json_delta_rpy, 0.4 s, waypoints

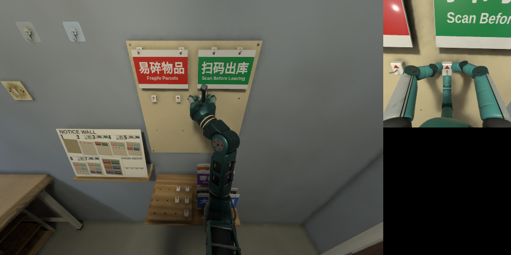R 115 613 531, 9 100 3, 87 -7 -48, 20, tips 0 -18 151, 16 9 151, -15 9 151. Base. Head 86 33. Camera 36 92 734, 6 84 -55, 100 -7 0

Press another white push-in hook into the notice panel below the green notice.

{"arm": {"position": {"x": -0.6, "y": -6.1, "z": -0.1}, "rotation": {"roll": 0.0, "pitch": 0.0, "yaw": 0.1}, "grip": 0.14, "thumb": {"thumb_x": 0.0, "thumb_y": -1.2, "thumb_z": 0.2}, "index": {"index_x": 1.1, "index_y": 0.1, "index_z": 0.2}, "middle": {"middle_x": -1.1, "middle_y": 0.0, "middle_z": 0.2}}, "base": {"forward": -0.1, "left": 0.0, "turn_left": 0.0}}
